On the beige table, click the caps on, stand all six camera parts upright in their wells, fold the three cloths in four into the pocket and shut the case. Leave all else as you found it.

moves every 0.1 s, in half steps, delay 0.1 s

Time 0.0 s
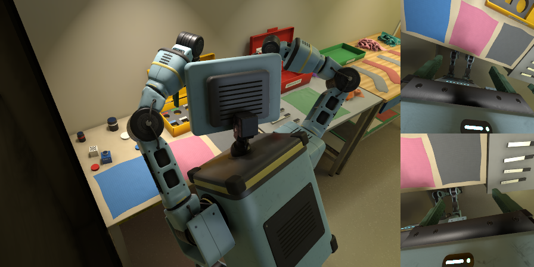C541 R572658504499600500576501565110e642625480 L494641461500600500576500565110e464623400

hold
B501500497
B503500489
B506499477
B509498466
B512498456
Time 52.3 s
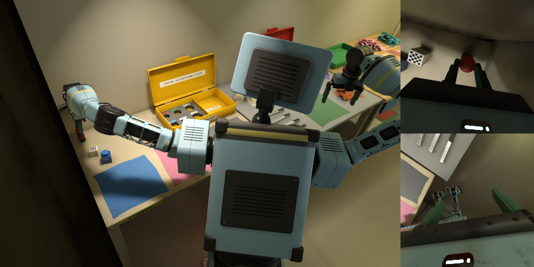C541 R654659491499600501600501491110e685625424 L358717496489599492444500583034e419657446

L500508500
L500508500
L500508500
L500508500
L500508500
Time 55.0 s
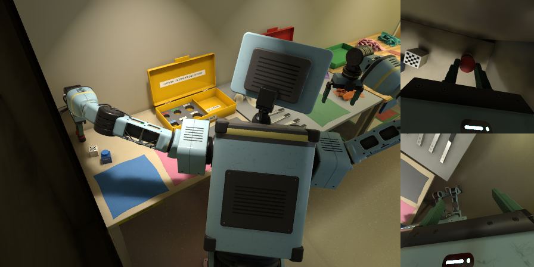C541 R654659491499600501600501491110e685625424 L358719496489599492444500583034e419657446

L500490500
L500494500
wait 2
L500500500
hold
L500504500
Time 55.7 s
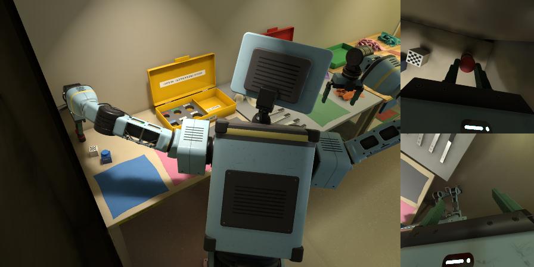C541 R654659491499600501600501491110e685625424 L358717496489599492444500583034e419657446

L500506500
L500506500
L500506500
L502508502
L500508502
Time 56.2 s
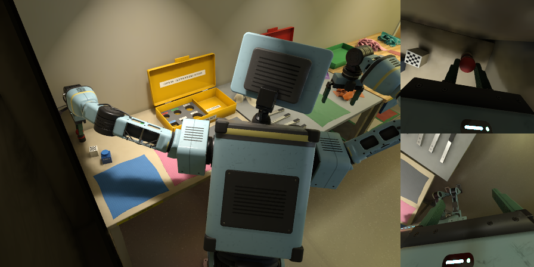C541 R654659491499600501600501491110e685625424 L358719496489599492444500583034e419657446

L500508500
L500508500
L500510500
L500510500
L500508500
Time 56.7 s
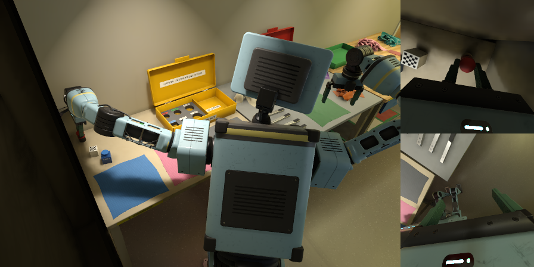C541 R654659491500600501600501491110e685625424 L358721496489599492444500583034e418658446

L500508500
L500512500
L500514500
L500516500
hold
hold
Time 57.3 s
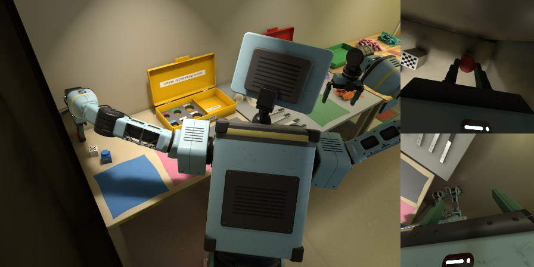C541 R654659491499600501600501491110e685625424 L358722496488599493444500583034e418658446

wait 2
L500512500
L500510500
L500506500
L500500500
L500496500
L500492500
L500490500
L500492500
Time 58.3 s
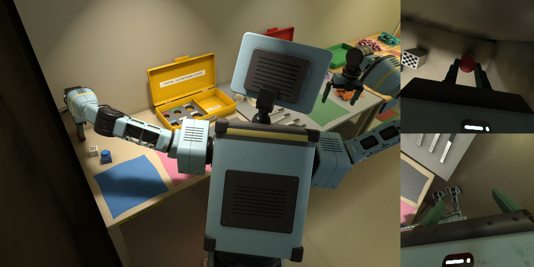C541 R654658491499600501600501491110e685625424 L358720496489599492444500583034e418658446

hold
hold
hold
L500494500
L500486500
L502474500
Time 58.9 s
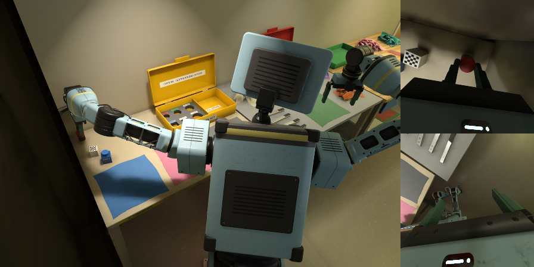C541 R654658491500600501600501491110e685625424 L358719496489599492444500583034e419657446

L504466499
L516458497
L528454498
L546452495
L560456494
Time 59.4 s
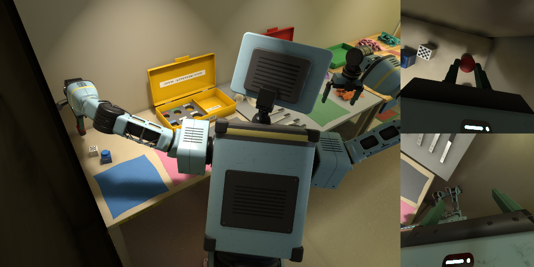C541 R654658491500600501600500491110e685625424 L364707496488599492444500583034e421649441

L570460497500502498500e522448462
L577466500500504498500
L579474510500510498500
L578482520500518498500
L580488530500524500500
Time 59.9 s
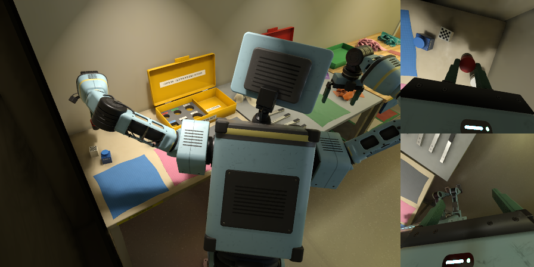C541 R654659491500600501600500491110e685625424 L385699498488599493451500587034e426638433

L580494534500528500500
L579496538500530498500
L579498538500530498500
L579498538500530500500
L579496538500530500500
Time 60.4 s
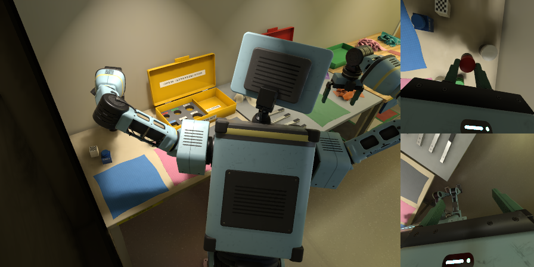C541 R654658491500600500600500491110e685625424 L406698508486599497477500597034e428635434

L579496538500530498500e505490521
L581498538500530498500
L581496538500530500500
L579496538502530500500
L575498539502526498500
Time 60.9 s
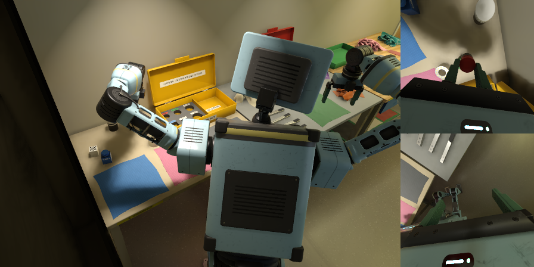C541 R654659491500600501600500491110e685624424 L428697518485599501506500600034e430633441

L571500539500522498500
L565500542500516500500
L558500545500510500500
L552500544
L548502545
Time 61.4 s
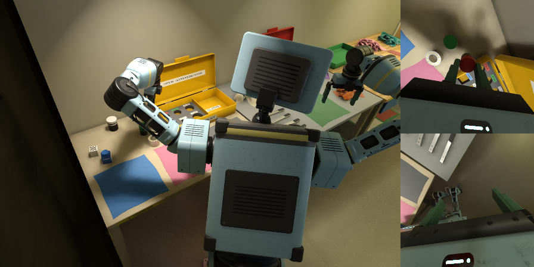C541 R654659491500600501600500491110e685624424 L446697529486599502518501598034e435629455

L548502547
L546502545
L543506542
L536510535e512510539
L524516524
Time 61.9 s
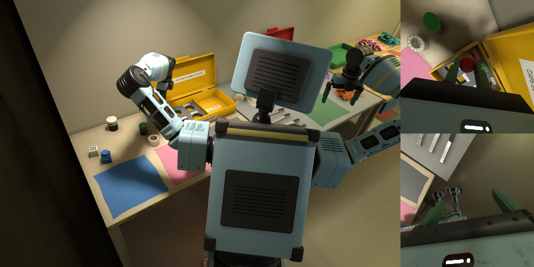C541 R654659491500600501600501491110e685625424 L458698541486599502518501598034e442628468

L513524516
L508528509
L503532504
L500530500
L500526500
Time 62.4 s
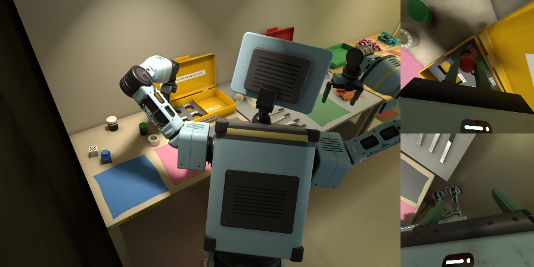C541 R654658491500600501600501491110e685625424 L460706544486599502518500598034e442630472

L498518500
L498510500
L500504500
hold
hold
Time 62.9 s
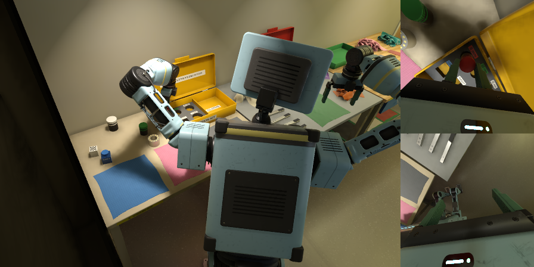C541 R654659491500600501600501491110e685625424 L459709544486599502518500598034e442631473

L500502498
L500506498
L502510500
L502512500
L502514498
L502514498
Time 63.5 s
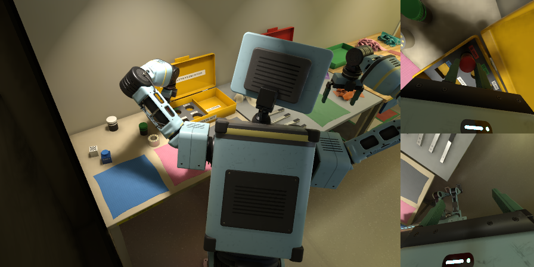C541 R654659491499600501600501491110e685625424 L460712543486599502518500598034e442632474

L500514500
L500512500
L500512500
L500510500
L500512500
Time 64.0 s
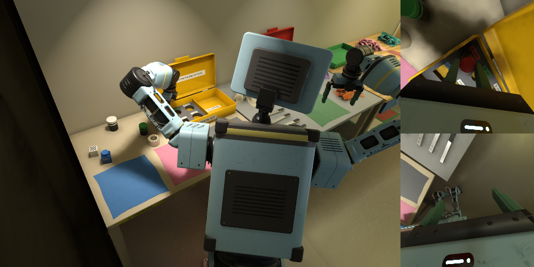C541 R654659491499600501600501491110e685625424 L460715543486599502518500598034e442633475

L500514500
L500514500
L500514500
L500514500
L500512500
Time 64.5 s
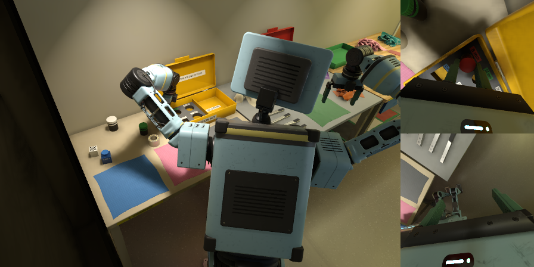C541 R654659491499600501600501491110e685625424 L460719543486599502518500598034e441634476

L500508500
L500506500
hold
hold
L500504500500500500514
L500504500500500500507
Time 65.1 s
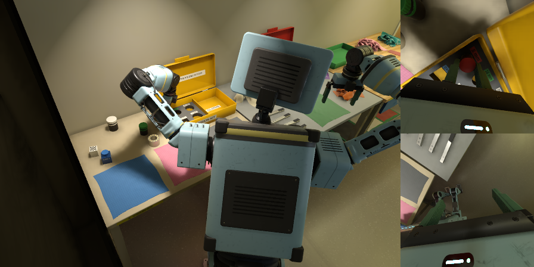C541 R654659491499600501600501491110e685625424 L460720543486599502518500598034e441634476

hold
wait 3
L500498500
L500498500500500500504
hold
L500494500
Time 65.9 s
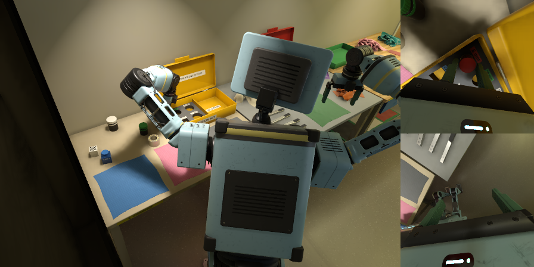C541 R654659491499600501600501491110e685625424 L460720543486599502518500598046e441634476

L500486500500500500497
L502474500
L502466500
L500470500
L498478500
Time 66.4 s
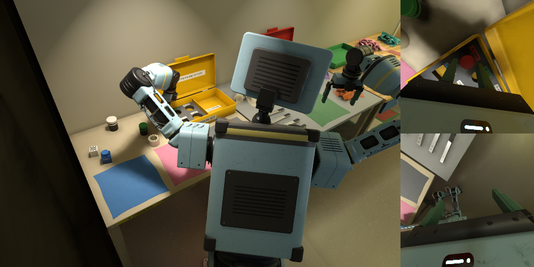C541 R654658491499600501600501491110e685625424 L460714543486599502518500598042e441632474

hold
L500498500
hold
hold
L497494496
L497488494500502500505
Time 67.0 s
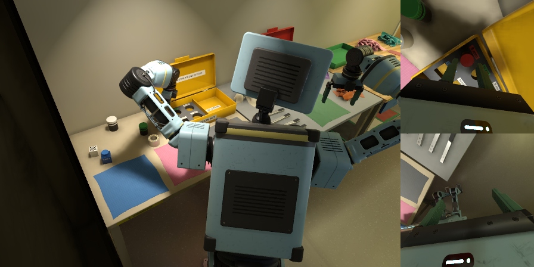C541 R654659491499600501600501491110e685625424 L460712543486599502518500598042e441632473

L494482489
L487476484500502500513
L476472477500506500500
L467474473502512498508
L456478467502518498500
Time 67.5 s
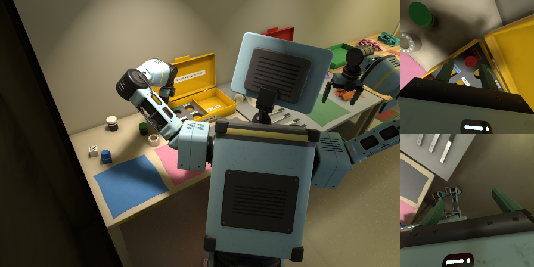C541 R654659491499600501600501491110e685625424 L456706539487599503522500597063e436632465

L446484464500522498509
L439490463499526496500
L433494462499530496500
L429498463500530498500e462546441
L428500467500528500500
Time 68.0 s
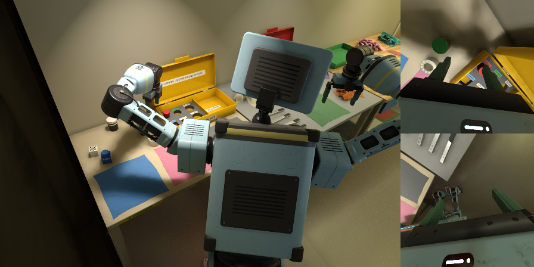C541 R654659491499600501600501491110e685625424 L440703529492599507545497589073e424644449

L427502471500526500500
L424504478500524500500
L419506485500520502500
L415506489501518504500
L416508491501516504500
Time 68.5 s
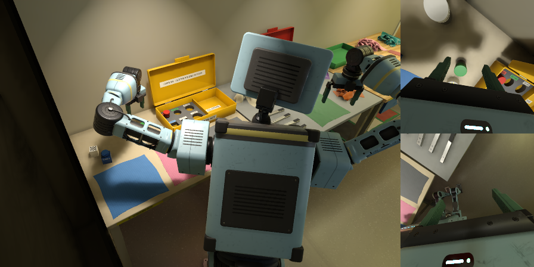C541 R654658491499600501600501491110e685625424 L419704523494599510564497577073e420652440

L416508495501516504500
L418510497503514504500
L426510496503512506500
L439512496501512504500
L453514497501510504500
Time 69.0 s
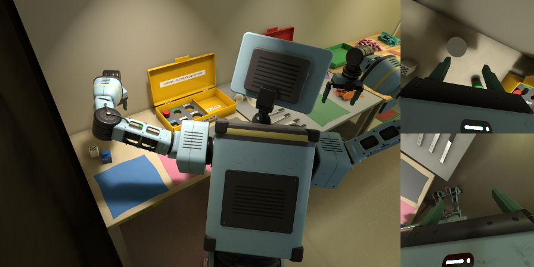C541 R654658491499600501600501491110e685625424 L397706521492599512574498567073e418656439

L465516499500506502500
L480512499500504502500
L492510499
L498508500
hold
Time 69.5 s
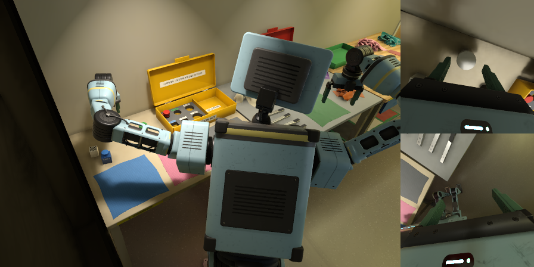C541 R654659491499600501600501491110e685625424 L391710521491599513578499563073e418658440

hold
hold
L500502500500500500503
L500506500500500500495
L502514500
L502518500500500500490
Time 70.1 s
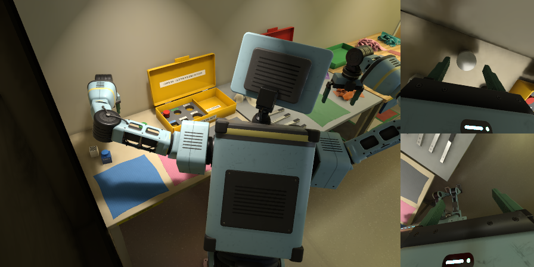C541 R654659491499600501600501491110e685625424 L391711521491599513578499563069e418658440

L500522498
L500526498
L500524500
L500520500
L500514500
